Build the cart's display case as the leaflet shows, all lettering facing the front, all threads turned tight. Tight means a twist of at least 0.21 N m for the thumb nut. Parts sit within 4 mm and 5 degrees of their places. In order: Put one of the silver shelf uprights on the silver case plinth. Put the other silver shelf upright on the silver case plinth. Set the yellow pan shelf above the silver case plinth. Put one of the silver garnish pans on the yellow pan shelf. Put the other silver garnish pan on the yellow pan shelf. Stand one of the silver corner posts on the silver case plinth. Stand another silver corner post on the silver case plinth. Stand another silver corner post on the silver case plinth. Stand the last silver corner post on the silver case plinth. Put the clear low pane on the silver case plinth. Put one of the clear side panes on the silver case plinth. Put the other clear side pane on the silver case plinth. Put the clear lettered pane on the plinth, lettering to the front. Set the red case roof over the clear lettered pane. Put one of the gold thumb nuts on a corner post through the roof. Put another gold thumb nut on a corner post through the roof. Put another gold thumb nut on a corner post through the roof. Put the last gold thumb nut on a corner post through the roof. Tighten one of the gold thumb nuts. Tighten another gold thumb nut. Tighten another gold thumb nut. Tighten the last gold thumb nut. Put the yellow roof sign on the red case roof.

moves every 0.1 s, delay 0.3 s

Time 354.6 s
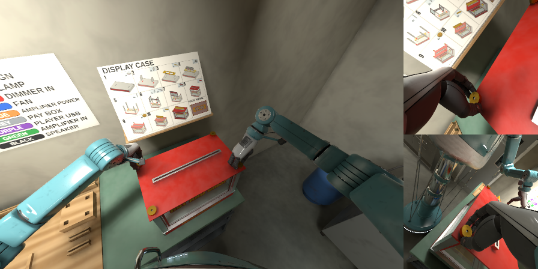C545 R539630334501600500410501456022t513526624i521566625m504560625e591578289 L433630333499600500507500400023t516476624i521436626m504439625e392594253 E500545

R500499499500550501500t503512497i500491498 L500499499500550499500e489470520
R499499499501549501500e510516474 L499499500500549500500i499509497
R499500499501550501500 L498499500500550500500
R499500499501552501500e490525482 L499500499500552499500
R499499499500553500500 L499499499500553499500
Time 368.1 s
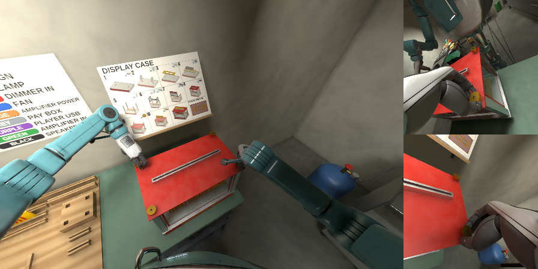C545 R540631334500600500521500598021t514526624i521564625m504559625e591601266 L433630333501600500417501556021t518474624i521436626m504439625e400577282 E500545

R498499499500501500500t499500500i501500500m500500499
R498499499500500500500t500499500i500501500m500501500 Lt493487496
R498499500500498500500t500499500i500502500m500502500
R499500500500485500500t501498500i500502500m500502500
R499500500500465500500t500497500i500503500m501503500
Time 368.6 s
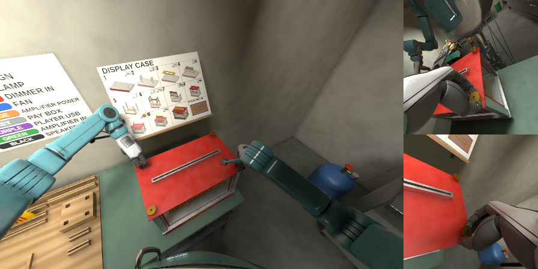C545 R539631334500600500521500598023t514525624i522565625m504560625e591601266 L433630333501600500417501556021t517474624i521436626m504439625e400577282 E500545

R499500499500451500500t501494500i500505500m501511500
R499499500500447500500t501497500
R499499500500447500500t501500500m500507500
R500499500500448501500
R500499500500449501500t500502500
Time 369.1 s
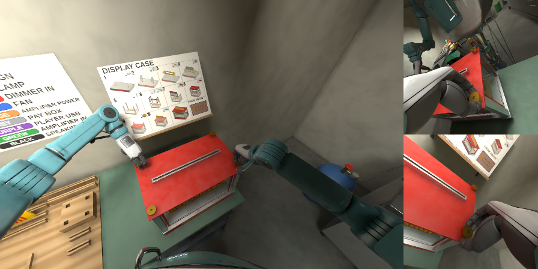C545 R539631334501600500468500595033t514520624i521570625m505568626e601595265 L433630333501600500417501556022t516474624i521436626m504439625e400577282 E500545

R500500500500449501500
R499500500500448500500
R498499500500447500500
R498499499500446500500
R499499499500446500500
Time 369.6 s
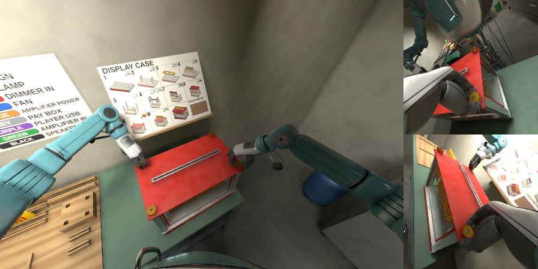C545 R539631334500600500404500529035t515521624i521571625m505572626e608583273 L433630333501600500417501556022t516474624i521436626m504439625e400577282 E500545

R499500499500446500500t500505500i500495500m500494500
R499500499500446500500
R499499499500456499500t500505500i500495500
R499499499500477499500t500505500i500495500m500494500
R500500500500494499500t500499500i500499500m500494500
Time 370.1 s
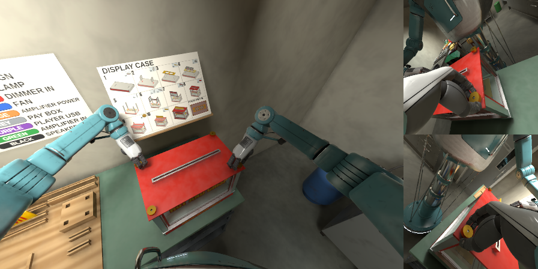C545 R539631333499600500424499436031t515524624i521569625m505569626e591578289 L433630333501600500417501556022t516474624i521436626m504439625e400577282 E500545

R500501500500501499500
Rt500503499i500497499m500499499
Rt500510498i499494499m500499499
R500500499500510500500t500512498i499493499
R500500500500530500500t501512497i499493498m500497499
